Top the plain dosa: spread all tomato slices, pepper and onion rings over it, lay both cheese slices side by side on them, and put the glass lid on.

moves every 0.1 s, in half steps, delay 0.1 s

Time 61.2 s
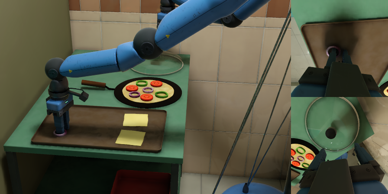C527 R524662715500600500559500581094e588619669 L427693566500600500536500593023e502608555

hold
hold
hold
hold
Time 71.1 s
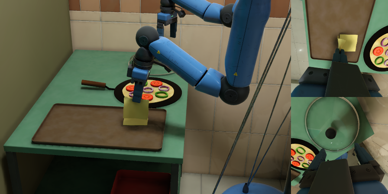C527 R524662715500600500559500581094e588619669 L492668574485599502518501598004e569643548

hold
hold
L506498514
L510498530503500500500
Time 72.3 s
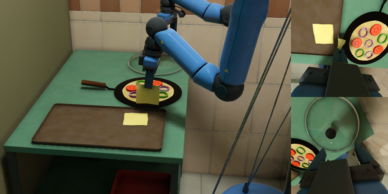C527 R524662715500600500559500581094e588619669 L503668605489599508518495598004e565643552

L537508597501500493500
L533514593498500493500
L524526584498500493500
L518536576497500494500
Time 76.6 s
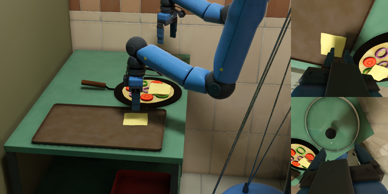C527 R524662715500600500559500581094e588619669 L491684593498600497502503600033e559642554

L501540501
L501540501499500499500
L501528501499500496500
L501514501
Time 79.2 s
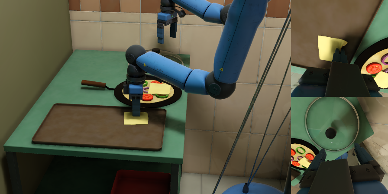C527 R524662715500600500559500581094e588619669 L491692593500600495502505600005e559642554

hold
hold
L497480500504500507500
L496456501507500513500
L497432503507500513500
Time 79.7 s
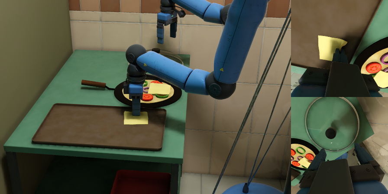C527 R524662715500600500559500581094e588619669 L491691593498600497502503600005e560642554

L499416507506502508500
L498414528504504507500
L492426554506508506500
L491456578506512500500
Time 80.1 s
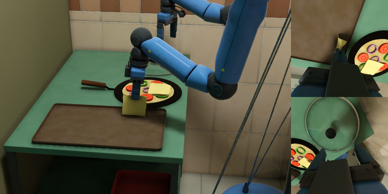C527 R524662715500600500559500581094e588619669 L490674596489599502503499600005e560642555

L492484595504512496500
L493500599500512494500
L496506599498512493500
L499514593498510493500
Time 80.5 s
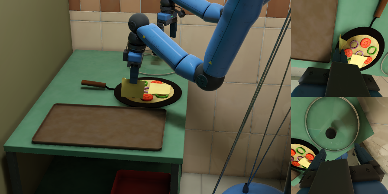C527 R524662715500600500559500581094e588619669 L488668616491600504512497599004e550638565

L503522586498508493500
L510530576497504494500
L512536565497502494500
L512538556499500496500
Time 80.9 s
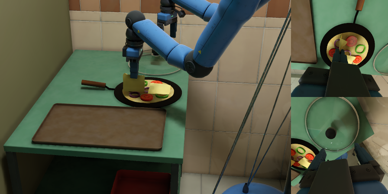C527 R524662715500600500559500581094e588619669 L489673635497600502518499598004e544632577

L511538549497500497500
L511538541499500499500
L506534534
L505530530
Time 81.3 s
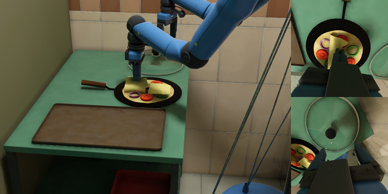C527 R524662715500600500559500581094e588619669 L491683647500600500518500598004e541627586

L503526525
L506522520
L504516515
L502510507
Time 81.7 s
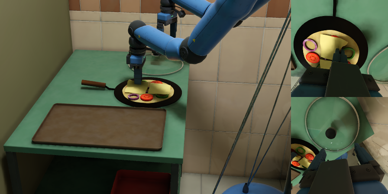C527 R524662715500600500559500581094e588619669 L492688652500600500518500598004e541625589

hold
L500498500
hold
L500498500500500500517
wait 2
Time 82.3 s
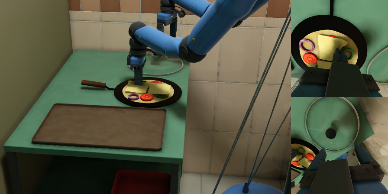C527 R524662715500600500559500581094e588619669 L492689653500600500518500598004e540625590

hold
hold
hold
L501496499
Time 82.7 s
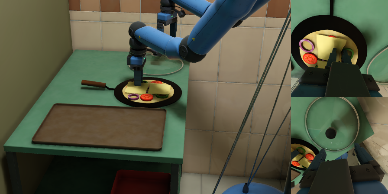C527 R524662715500600500559500581094e588619669 L492689653500600500518500598021e540625590

L500478494
L496458485500502500500
L487456456500512500500
L479466427500522500492
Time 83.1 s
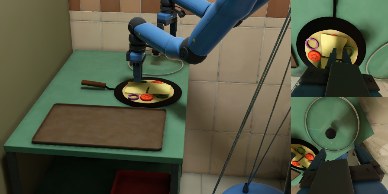C527 R524662715500600500559500581094e588619669 L491683651500600500520500598021e541626588

L475482417500530500500
L475496417499534499485
L475508417499536499500
L476518421499534501500
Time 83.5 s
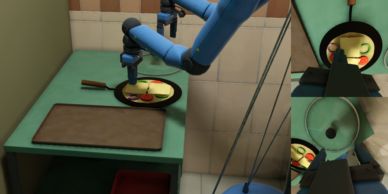C527 R524662715500600500559500581094e588619669 L485680630500600500545499589003e542633575

L481534437499526501500
L487548454500516500500
L493546473
L498536493
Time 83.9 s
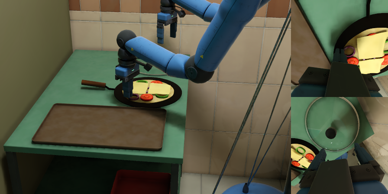C527 R524662715500600500559500581094e588619669 L482688620500600500557499582003e544635570

L504520507
L509504511
L509498514
L510498513
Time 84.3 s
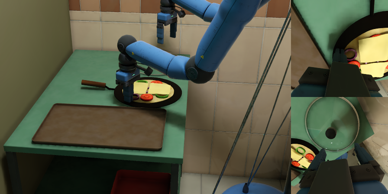C527 R524662715500600500559500581094e588619669 L483692621500600500557500582003e545635570

L506498508
hold
L500500500
hold
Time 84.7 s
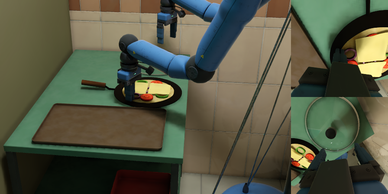C527 R524662715500600500559500581094e588619669 L484692622500600500557500582003e545635570

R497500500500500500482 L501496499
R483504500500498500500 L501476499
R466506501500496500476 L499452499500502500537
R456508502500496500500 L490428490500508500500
